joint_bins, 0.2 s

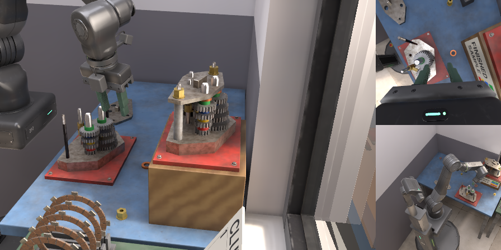R joints 27 33 87 17 63 -105, 473 -211 162, 9 25 -96, 94 -34 0, 46. Torso joints 472. Base. Camera 748 -1104 566, -10 90 -44, 99 12 3

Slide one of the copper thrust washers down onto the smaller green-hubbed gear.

124 147 123 142 102 164 106 128 128 128 128
